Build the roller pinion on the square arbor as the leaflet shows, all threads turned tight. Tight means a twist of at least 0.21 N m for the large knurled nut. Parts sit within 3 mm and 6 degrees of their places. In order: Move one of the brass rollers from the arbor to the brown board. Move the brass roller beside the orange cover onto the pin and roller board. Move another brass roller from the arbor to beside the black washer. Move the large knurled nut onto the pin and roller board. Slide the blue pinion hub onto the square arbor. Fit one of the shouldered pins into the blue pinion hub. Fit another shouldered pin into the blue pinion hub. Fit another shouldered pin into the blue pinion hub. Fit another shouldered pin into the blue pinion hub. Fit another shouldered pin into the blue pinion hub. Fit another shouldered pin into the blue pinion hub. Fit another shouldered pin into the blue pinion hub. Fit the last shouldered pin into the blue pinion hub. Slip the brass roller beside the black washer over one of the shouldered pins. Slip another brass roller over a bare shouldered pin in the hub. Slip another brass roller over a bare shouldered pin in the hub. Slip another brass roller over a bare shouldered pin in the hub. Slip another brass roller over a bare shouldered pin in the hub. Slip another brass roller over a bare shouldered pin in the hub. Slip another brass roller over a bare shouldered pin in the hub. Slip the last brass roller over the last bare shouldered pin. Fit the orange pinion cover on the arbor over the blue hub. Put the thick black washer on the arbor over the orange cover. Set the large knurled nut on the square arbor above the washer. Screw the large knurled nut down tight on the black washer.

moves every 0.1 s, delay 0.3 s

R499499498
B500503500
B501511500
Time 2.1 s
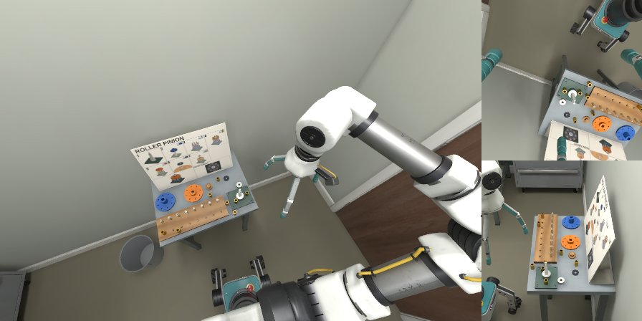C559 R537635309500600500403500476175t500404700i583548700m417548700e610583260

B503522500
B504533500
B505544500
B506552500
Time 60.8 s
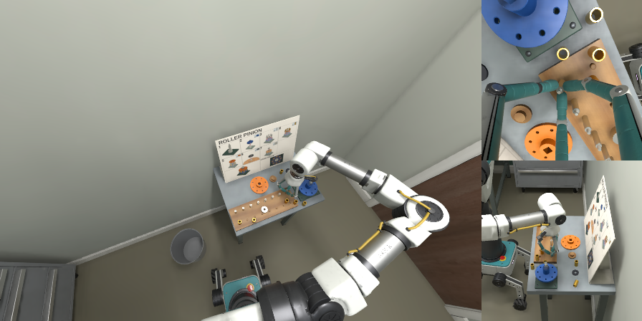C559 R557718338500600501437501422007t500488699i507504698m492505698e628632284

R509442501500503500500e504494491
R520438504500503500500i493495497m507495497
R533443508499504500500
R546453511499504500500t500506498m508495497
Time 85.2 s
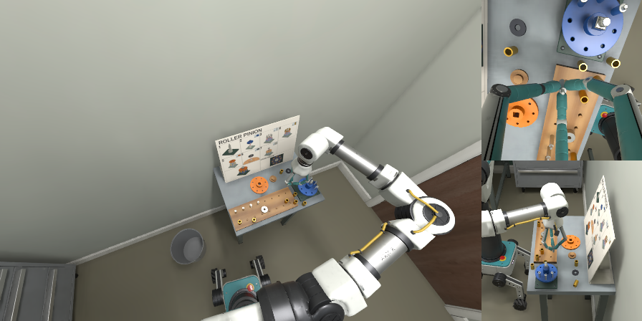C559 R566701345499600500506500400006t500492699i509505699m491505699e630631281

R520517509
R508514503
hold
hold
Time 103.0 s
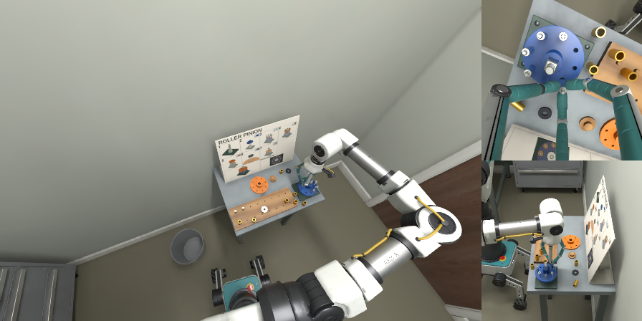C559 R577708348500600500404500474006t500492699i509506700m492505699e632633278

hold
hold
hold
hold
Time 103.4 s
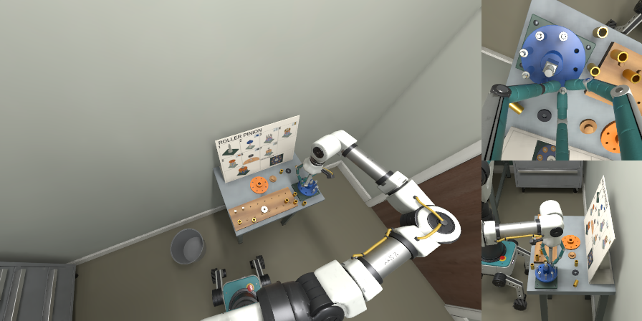C559 R577710348500600500404500474006t500492699i509506700m492505699e632634278

Rt500503499i494497498m506497498
R499498499t500499500i500500501m500500501
R499497499i501500500m499500500
R499496499t500499500i501501500m499501500
R499489499t500498500i502501499m498501499
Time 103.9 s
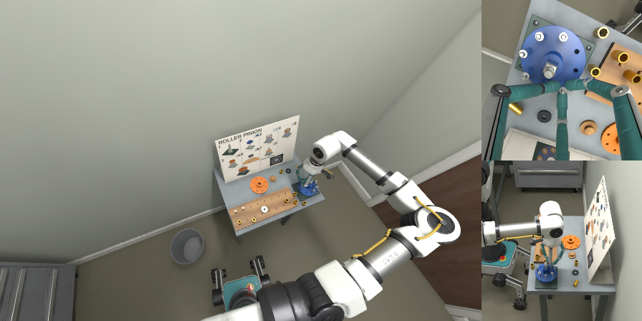C559 R577710348500600500404500474007t500491699i510506700m492505699e632634278

R497480498t500497500
R488468494500498500500t500494500i504502500m496502500
R477462489500497500500i503501500m496502500
R461469483500496500500
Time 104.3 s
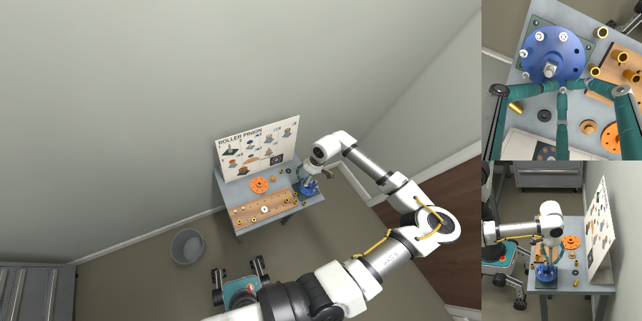C559 R577709348500600500404500474012t500489699i512507700m490506699e632633278

R449481478500495499500e486481514
R441495474500495500500
R439503473500494500500
R438507472499494500500
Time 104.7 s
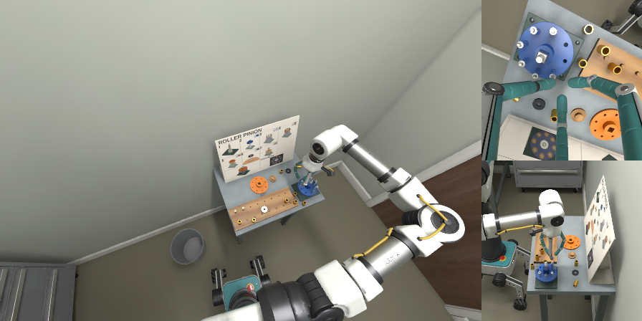C559 R569699345500600500404500471021t500483700i515508700m486508699e629627280

R438509472499494500500e474482525
R438510472499493501500
R438510472500493501500
R438509472500493501500
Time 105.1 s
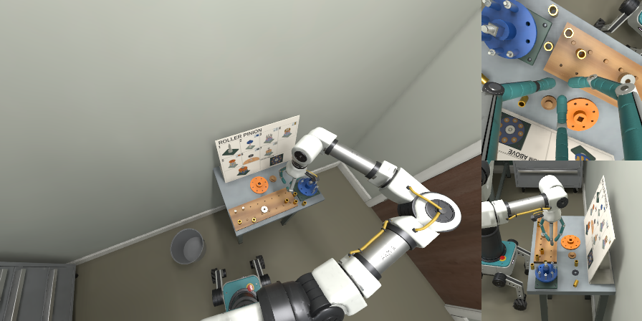C559 R550700337501600500407501464021t500483700i515508700m486509699e621619287

R438510472500494501500e459483529
R438510472500494501500e456485529
R439511472500495501500e453488529
R441511473500495501500e453490527
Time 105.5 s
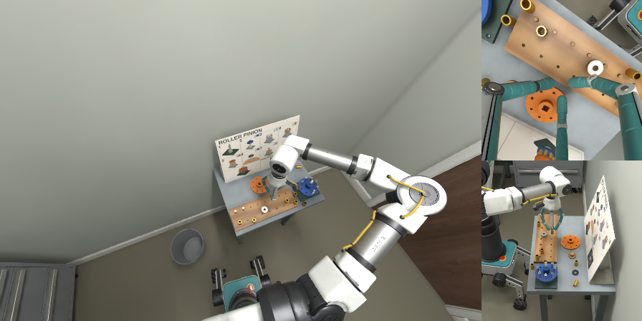C559 R530703328501600500409501458021t500483700i515508700m486509699e608612296

R445511475500496501500
R457513481500497501500
R471513486500498501500
R485510492
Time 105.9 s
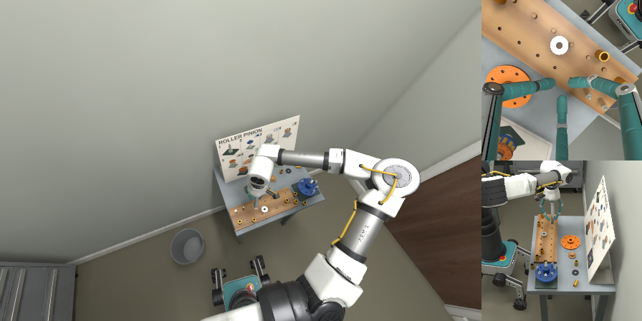C559 R511707320501600500412501452021t500483700i515508700m486509699e592607306

hold
hold
hold
hold
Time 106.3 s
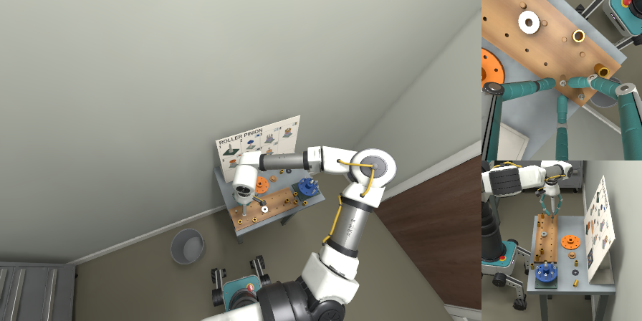C559 R503711315500600500413501450021t500483700i515508700m486509699e585606309

R500506499
R500512500
R500518500
R499517500
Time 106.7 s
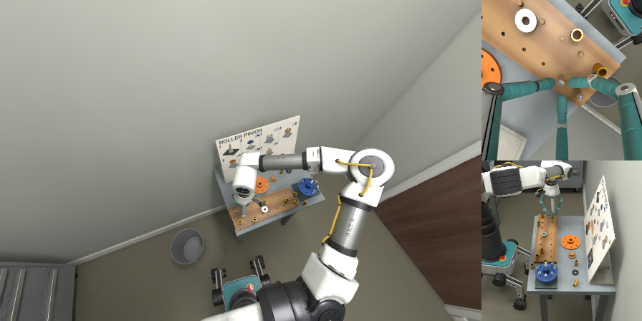C559 R502711315500600500413500450021t500483700i515508700m486509699e585607309

R499512499
R499506499
hold
hold
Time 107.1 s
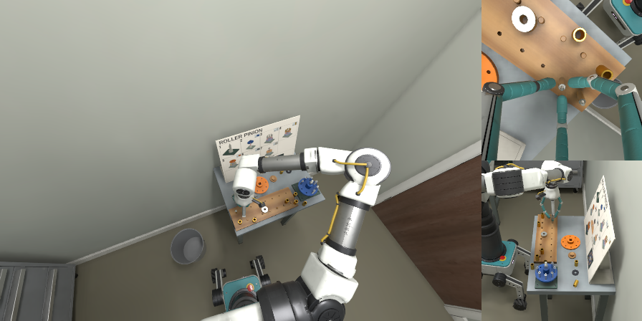C559 R502717315500600500413500450021t500483700i515508700m486509699e583608311

hold
Rt500505500i495498500m504498500
hold
Rt500505500i495497500m504497500
Rt500505500i496497500m504497500
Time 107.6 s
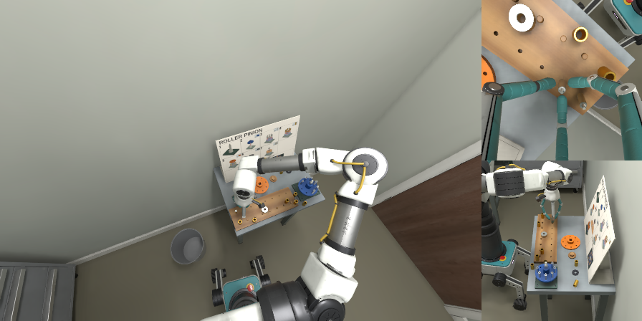C559 R502718316500600500413500450019t500485700i514508700m487508699e583609311

Rt500505500i496497500
Rt500501500i499499500m501500500
Rt500504498i493496497m506497498
Rt500509496i488493494m511493495
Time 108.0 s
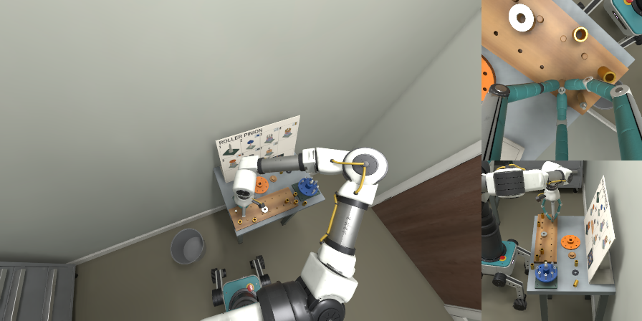C559 R502718316500600500413500450008t500490700i509506700m491506700e583609311

R500493499e506505500
R501483499t500508497e509500496
R510472501i490494496m510494496
R526465505
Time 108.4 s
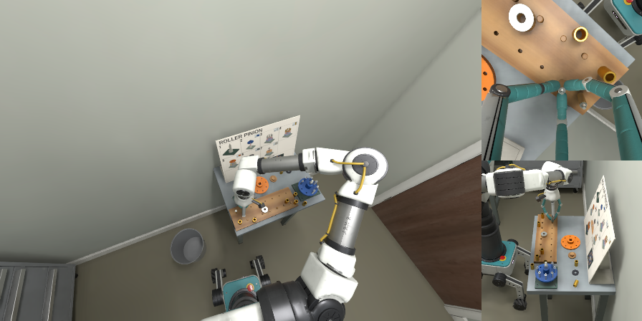C559 R502718316500600500413500450006t500491699i508505699m491505699e583609311

R544467509
R559476513e563514468
R567486515e567524466
R570492516e565530464
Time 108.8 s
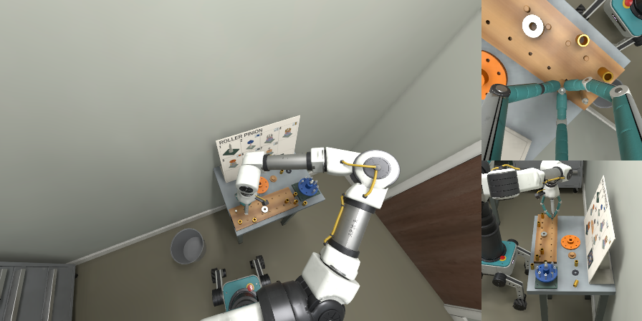C559 R509708317500600500413500450006t500491699i508505699m491505699e593607306

R571495516e560533462
R571495516e556536460
R571496516e551537459
R572496516e545541460
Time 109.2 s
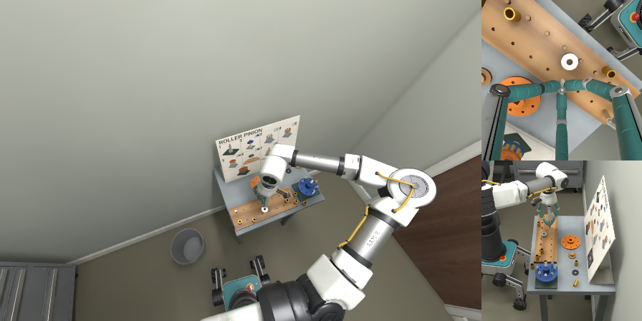C559 R531705323499600500413499450006t500491699i508505699m491505699e614615294

R572496516
R571496516
R570497516t500507498m511495496
R568498515
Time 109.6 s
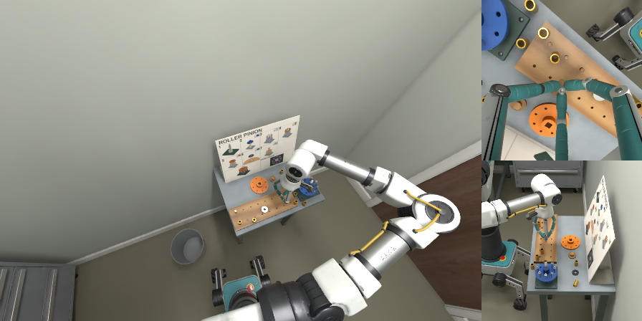C559 R554704329499600500413499450006t500491699i508505699m491505699e629628280

R558502512
R541509508
R523511505
R510508502
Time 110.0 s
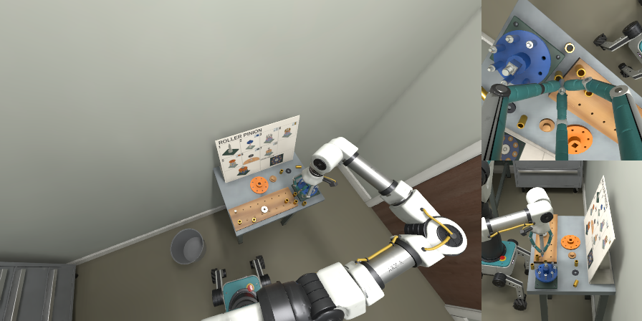C559 R576703334499600500413499450006t500491699i508505699m491505699e637640270

hold
R500499499500500499500
hold
hold
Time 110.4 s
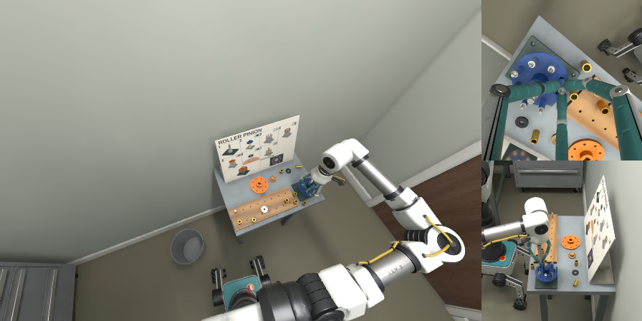C559 R582707335500600500413500450006t500491699i508505699m491505699e639644267

R499499499
R499500499
R498502500
R498504500
R498505500
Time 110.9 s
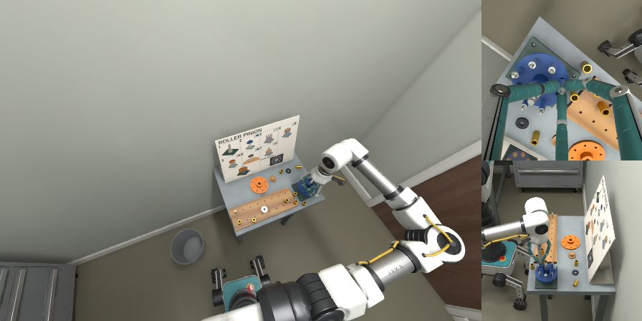C559 R582707335500600500413500450006t500491699i508505699m491505699e639644268

R499506499
R499506498
R499505498
hold
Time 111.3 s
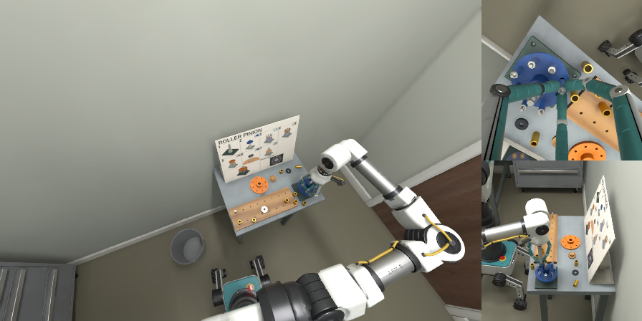C559 R581708336500600500413500450006t500491699i508505699m491505699e639644268

hold
hold
Rt500505498i492496497m508496497
R499498499t500502499i497499499m503499499
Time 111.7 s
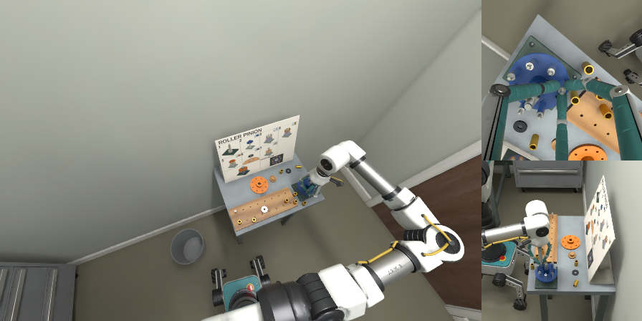C559 R581710336500600500413500450006t500491699i508505699m491505699e639644268

Rt500499500i501500500m499500500
R499495499t500499500i501500500m499501500
R499487499t500498500i501501500m498501500
R496477498500499500500t500498500i502501500m498501500
R484466495500498500500t500495500i504503500m496502500
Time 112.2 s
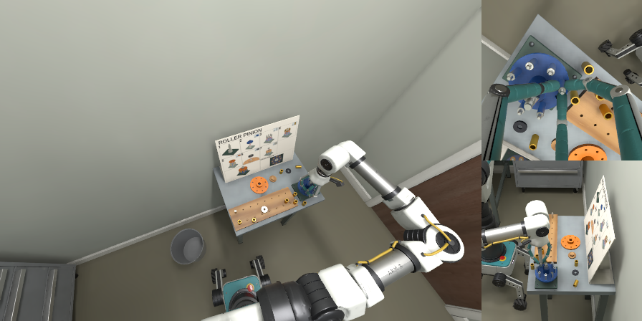C559 R581710336500600500413500450009t500490699i510506700m490506700e639644268

R469462491500496500500t500495500i504502500e492477512
R452470487500495500500e487472519
R439484483500494500500
R432497481500493500500
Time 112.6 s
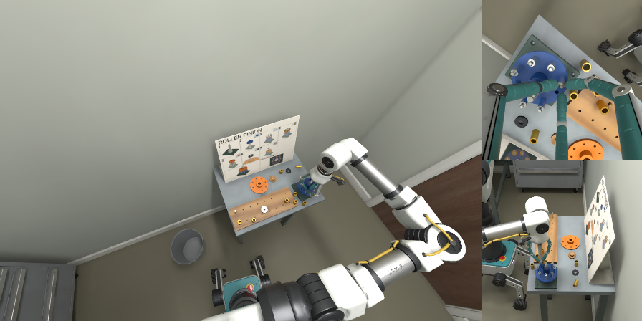C559 R579703335500600500414500449017t500485699i513508700m487508700e637640270

R428505480500493500500
R428508480500492501500
R428510480500492501500e464469536
R428510480500492501500e460471537
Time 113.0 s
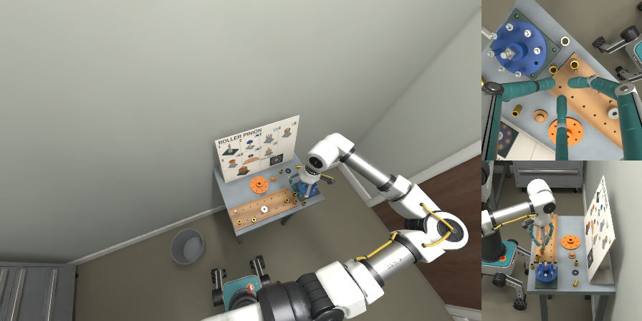C559 R561698330501600500418501443021t500483699i514508700m486508700e630627279

R428510480500492501500e455475539
R428510480500492501500
R428510480500493502500
R428510480500493502500e441481535
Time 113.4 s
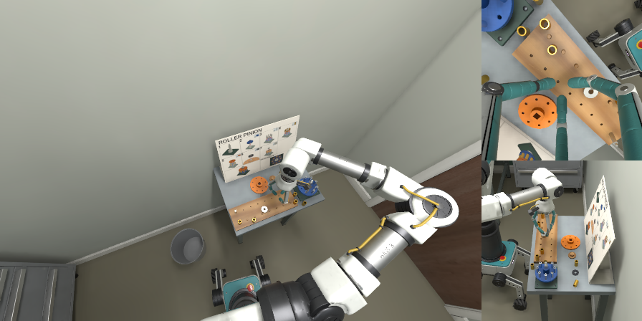C559 R538702324501600500423501436021t500483699i514508700m486508700e616616292

R429510480500493501500e438485534
R431510481500494501500e437489531
R435511482500494501500e441500530
R449513485e456511526
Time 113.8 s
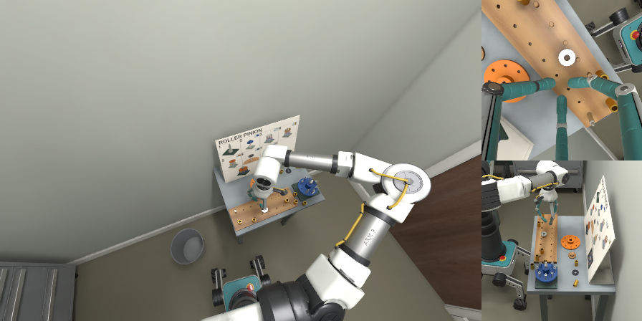C559 R515705318501600500428501430021t500483699i514508700m486508700e596607303

R464514489e473524524
R481511494e491524517
Re499516509
hold
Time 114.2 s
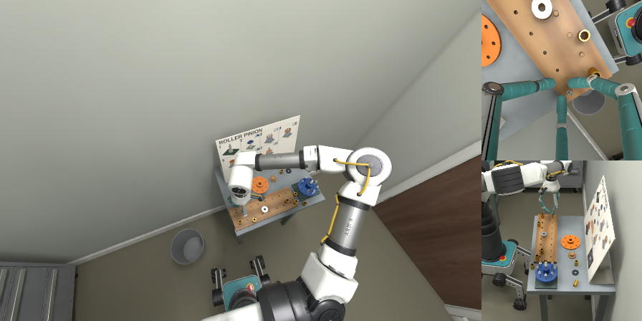C559 R496709313501600500433501426021t500483699i514508700m486508700e579608312

hold
hold
hold
R499506498500499500500e503509504
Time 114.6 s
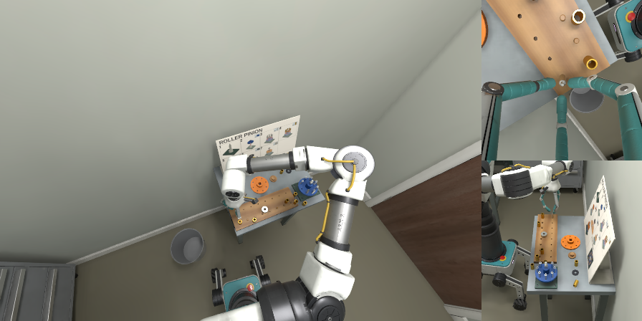C559 R493711312500600500433500426021t500483699i514508700m486508700e578612315

R499512498e501513506
R499518498e500517508
R499517499e499516507
R499512499
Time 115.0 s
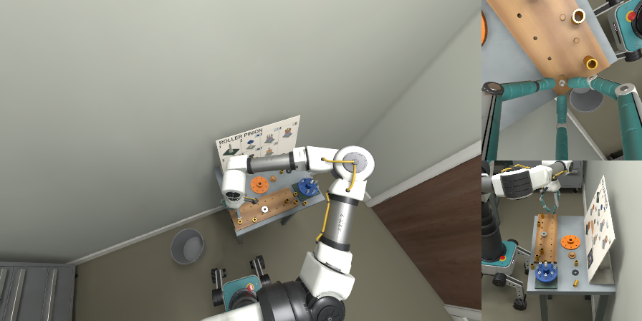C559 R493713312500600500433500426021t500483699i514508700m486508700e578614316

R499506499500500500500
hold
hold
hold
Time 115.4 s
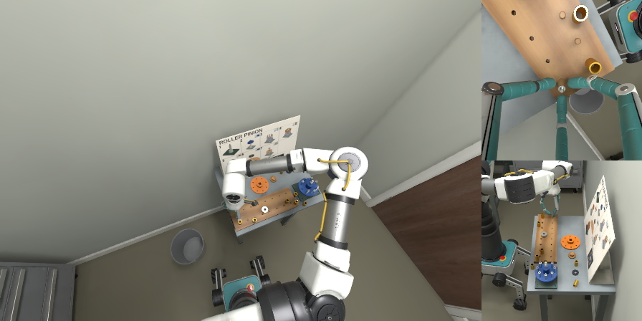C559 R493717312500600500433500425021t500483699i514508700m486508700e577617317

Rt500502500i497498500m503498500
Rt500504500i495497500m504497500
Rt500504500m504497500
Rt500504500i495497500m505498500
Rt500504500i495497500m505498500
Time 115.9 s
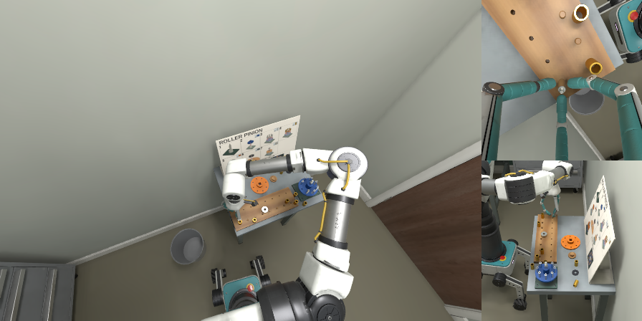C559 R493718312500600500433500426015t500485699i512507700m488507700e577617317

Rt500505500i499499500m505498500
Rt500503499i495497498m504497498
Rt500506497i489494495m509494495
R500497499t500507496i487493494m510493494
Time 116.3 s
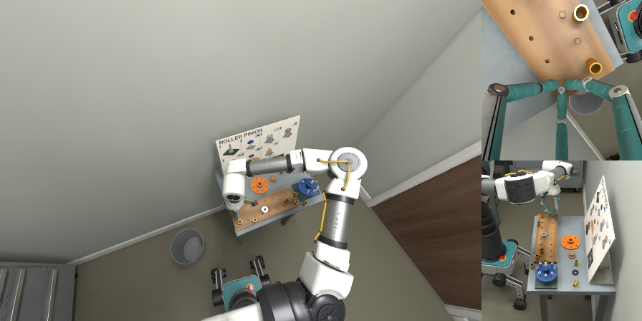C559 R493718312500600500433500426008t500489700i509505701m492505700e577617317

R500489499i489493495m510494496
R503478500t500507498
R515469504m510495496
R530465509i490494496e542496482
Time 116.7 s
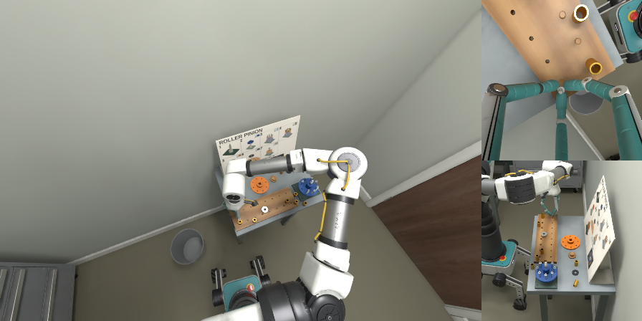C559 R493717311500600500433500426006t500489699i508505699m492504699e577617317

R547471514e556504477
R558480518e562513474
R564489520e565517470
R566493521e561521468
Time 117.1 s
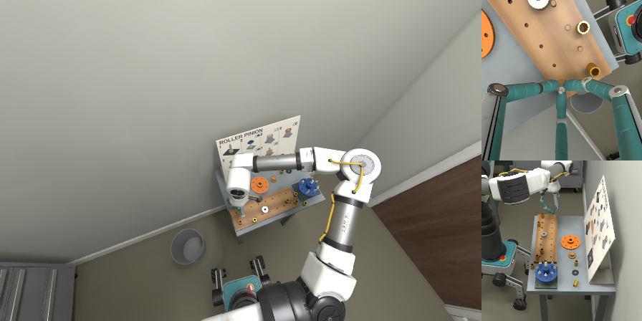C559 R501707314500600500433500426006t500489699i508504699m492504699e588614312

R567495521e560524465
R566496521e554524464
R566496521e550526463
R566497521e545527463
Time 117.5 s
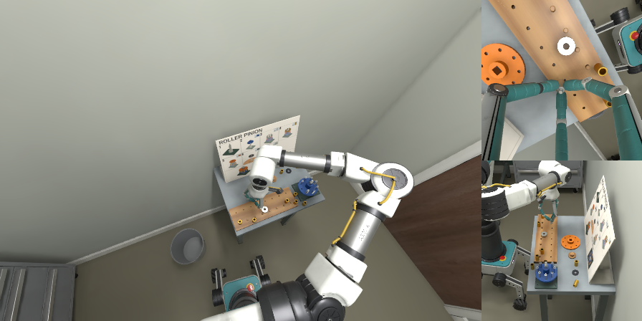C559 R522705322499600500433499425006t500489699i508504699m492504699e608620302

R566496521e541529463
R567496521
R567496521
R566496521
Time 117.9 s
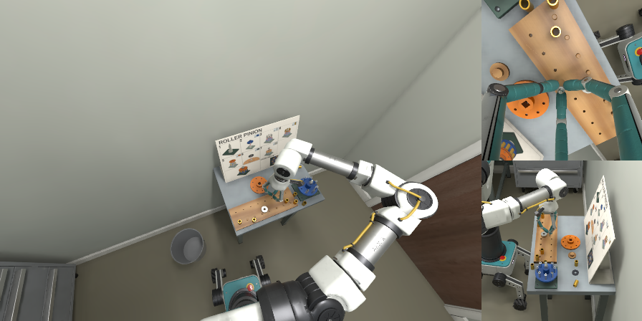C559 R543704329499600500433499426006t500489699i508504699m492504699e623629290

R564498520
R559500518
R545506514
R528511509
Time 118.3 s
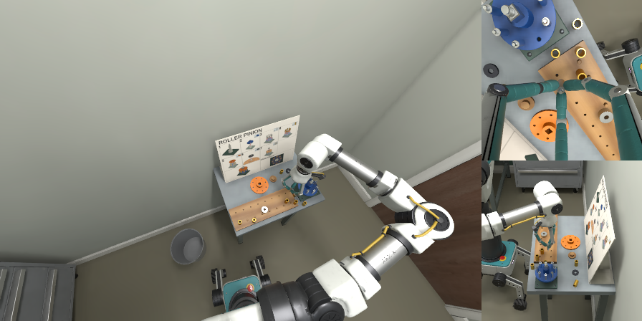C559 R564703336499600500433499425006t500489699i508504699m492504699e632636279

R513510504
hold
hold
Ri490493496m510496497
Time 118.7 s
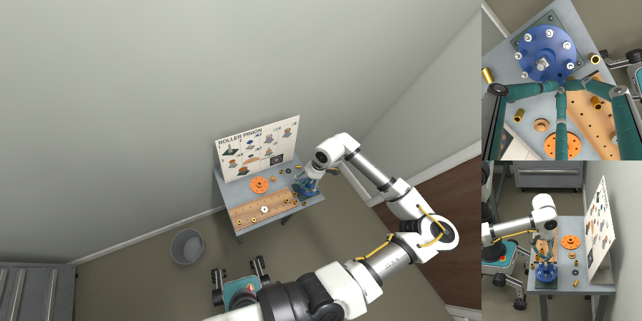C559 R576706340499600500433499426006t500489699i508504699m492504699e635641274

hold
hold
R499500498
R500501498
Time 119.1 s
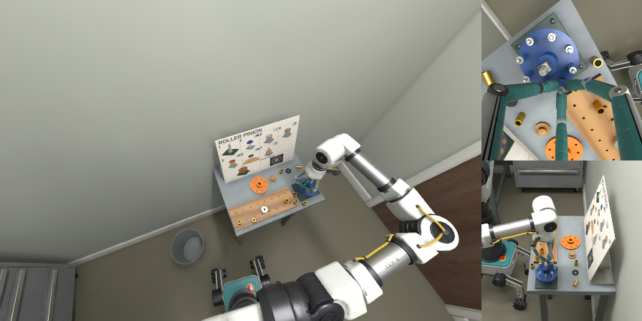C559 R576706340500600500433500426006t500489699i508504700m492504699e635641274

R500504498
R500505498
R499506498
R499506499
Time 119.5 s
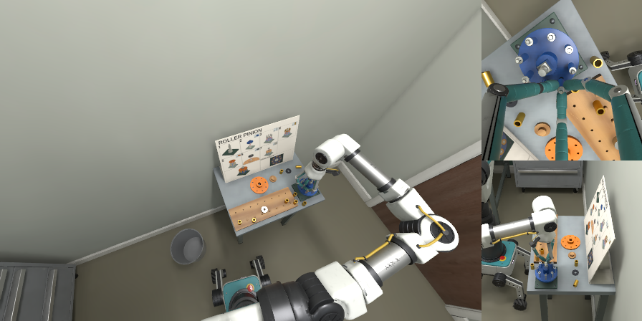C559 R577707340500600500433500426006t500489699i508504700m492504699e636641274

R499506499
hold
hold
hold
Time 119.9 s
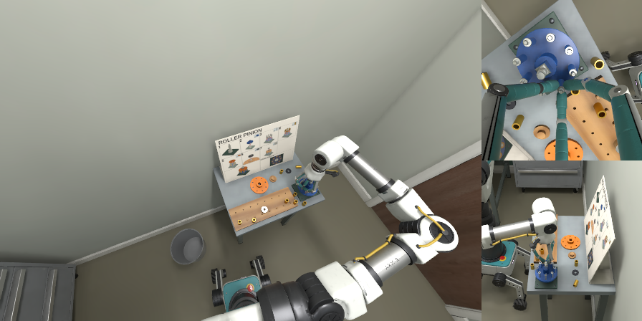C559 R577709340500600500433500426006t500489699i508504700m492504699e636642274

hold
Rt500504499i495496498m505497498
R499498499t500499500i500500501m500500501
Ri501501500m499501500
R499496499500501500500t500498500i501501500m499501500
R499490499499502500500t500498500i502501499m498501499
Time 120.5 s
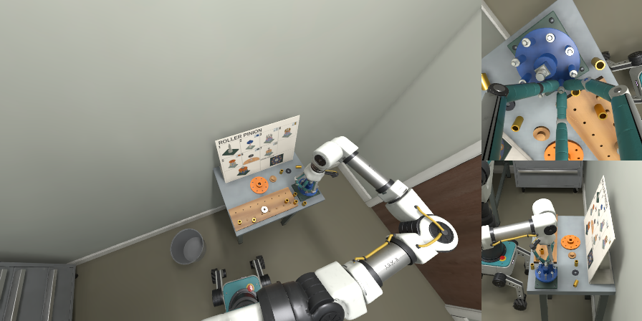C559 R577710340500600500433500426008t500489699i509505700m492505700e636642274

R500482500498505501500t500497500m498501500
R501478505496510503500t500496500i505503500m495503500
R502478510494516505500t500498500e495495509
R504482516492520506500e493494512
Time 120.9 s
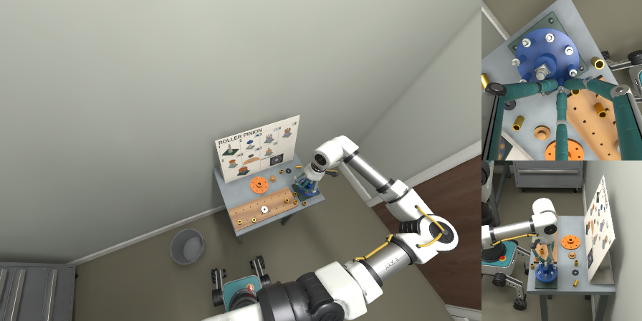C559 R576708340499600499432499427013t500486699i511506700m490506700e635641274

R505488518491521506500e493497513
R505493520492521506500e491494514
R505497520492521506500e492496513
R505499519492522506500e492497513
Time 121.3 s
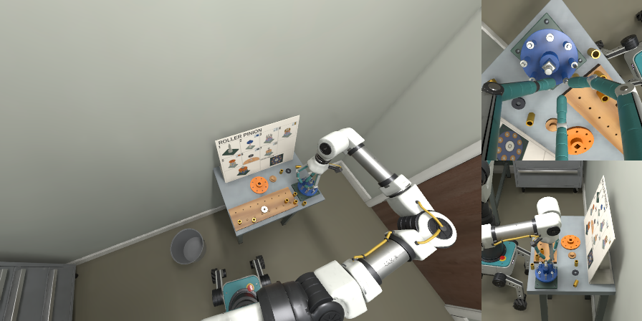C559 R577702345493599492419489442021t500484699i515509700m486508700e633639278

R505500518492522506500
R505501517492522506500
R504502517492521506500
R504503516492521506500
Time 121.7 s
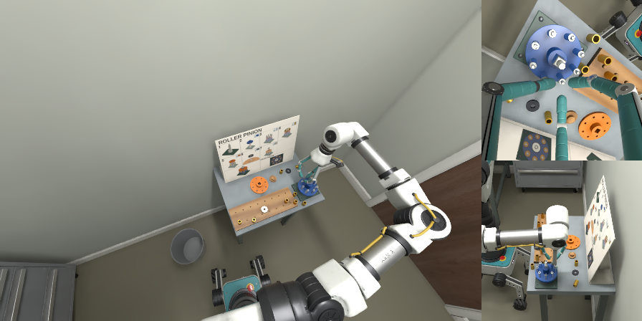C559 R578702351483597485409479464021t500484699i515509700m486508700e631638282

R504504516492521506500
R505503515492522506500
R505504515492522506500
R505503515492522506500
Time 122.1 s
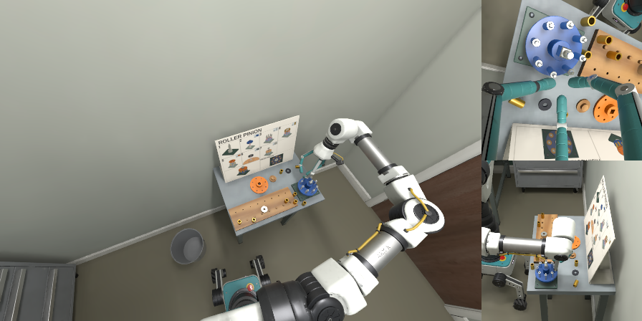C559 R579703356473594481405470489021t500484699i515509700m486508700e629638285

R504504514492521506500
R504504514492521506500e495500508
R504504514492522507500e495500507
R505504514492522507500e495500506
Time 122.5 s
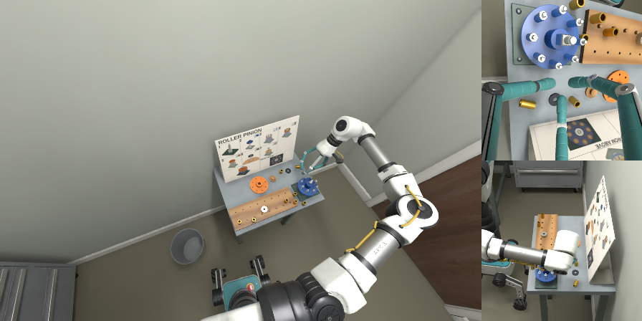C559 R580704361462590480408464515021t500484699i515509700m486508700e627639287

R505504514492522506500
R505506514492521506500
R504507514492522506500e496503507
R504508514492522506500
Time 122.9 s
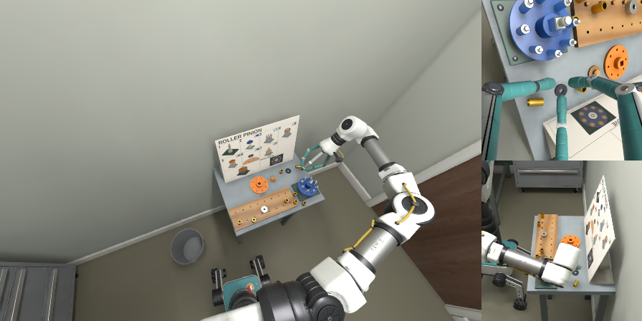C559 R581706366450585482417460540021t500484699i515509700m486508700e626638289

R504508513492522506500
R504510513492522506500e497505506
R504513513492522506500e497504505
R504515511492522507500e499506504
